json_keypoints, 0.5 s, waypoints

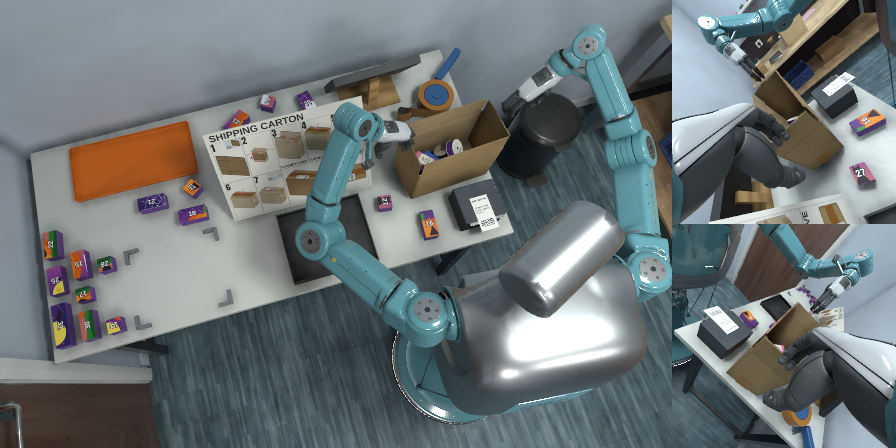R 573 -149 1053, 0 0 -100, -20 98 0, 47, tips 16 16 124, 21 78 125, 4 78 125. L 522 206 1053, 0 0 -100, -20 98 0, 48, tips 16 -15 124, 21 -78 125, 4 -78 125. Base. Camera 0 441 2226, 29 -5 -96, -19 -98 -1
{"right": {"points": [573.5, -149.4, 1173.4, 579.6, -182.0, 1053.3, 566.3, -116.1, 1053.6], "thumb": [15.6, 15.7, 124.4], "index": [21.1, 78.0, 125.3], "middle": [4.3, 77.9, 125.3]}, "left": {"points": [522.0, 205.8, 1173.4, 515.0, 239.4, 1053.5, 528.5, 172.6, 1053.3], "thumb": [15.5, -14.8, 124.5], "index": [21.3, -77.9, 125.2], "middle": [4.5, -77.8, 125.0]}, "base": [0.0, 0.0, 0.000]}

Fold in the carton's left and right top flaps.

{"right": {"points": [566.5, -105.4, 1148.7, 572.3, -138.0, 1028.6, 559.8, -72.1, 1028.8], "thumb": [15.7, 15.7, 124.4], "index": [21.8, 78.1, 125.2], "middle": [4.3, 78.0, 125.3]}, "left": {"points": [528.1, 162.0, 1148.4, 522.1, 195.3, 1028.3, 534.5, 128.4, 1028.4], "thumb": [15.4, -14.2, 124.4], "index": [21.3, -78.1, 125.2], "middle": [4.4, -78.8, 125.6]}}
